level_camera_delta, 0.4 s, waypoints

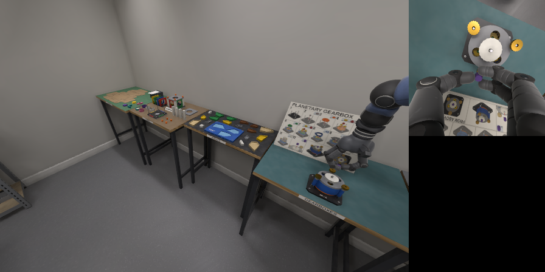R 623 504 481, 0 100 0, -92 0 39, 5, tips 0 -15 158, 15 11 160, -15 14 160. Base. Camera 614, 0 56 83, 100 1 0

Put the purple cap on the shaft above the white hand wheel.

R458508464499501501499t500501500i500500500m500499500 B500500499
